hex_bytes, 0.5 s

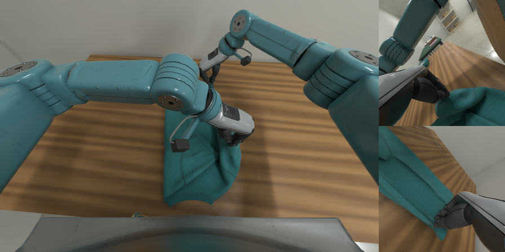R 85 405 470, 14 99 9, -99 13 5, 0, tips 15 39 126, 22 51 126, 4 49 126. L 109 336 162, 14 99 0, -99 14 0, 0, tips 12 -49 123, 21 -46 124, 3 -52 126. Base. Head 0 58. Camera 465, 0 85 53, 100 0 0

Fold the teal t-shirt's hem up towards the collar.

80E8247FD8397FE7FAFFF8008008008008008008008008007FF8B77E38378137FDFFF800800800800800800800800800800800800800800
